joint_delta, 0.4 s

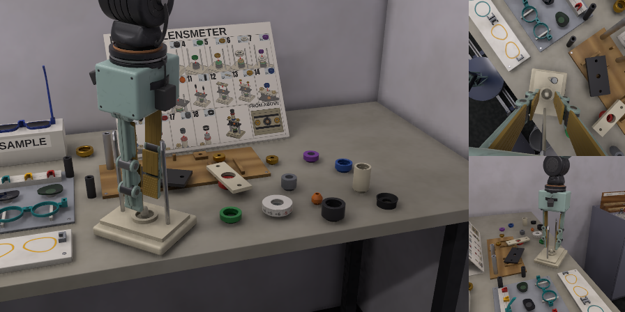R joints -25 41 116 10 23 86, 647 308 84, -2 6 -100, 94 34 0, 40. Torso joints 203. Base. Camera 194 -435 547, 61 67 -42, 74 -67 -1

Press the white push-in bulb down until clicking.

R481501498403502608500 B500500500
